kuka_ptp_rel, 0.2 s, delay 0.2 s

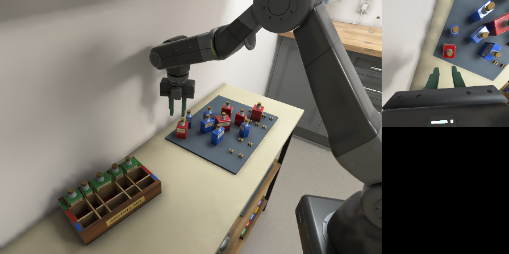R joints 28 52 62 0 66 58, 578 -347 139, 0 0 -100, -100 -6 0, 30. Torso joints 470. Base. Camera 432 375 638, 10 -79 -61, -99 -16 4

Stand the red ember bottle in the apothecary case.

PTP_REL {A1 0.58, A2 0.81, A3 0.07, A4 -0.06, A5 -0.82, A6 0.30}
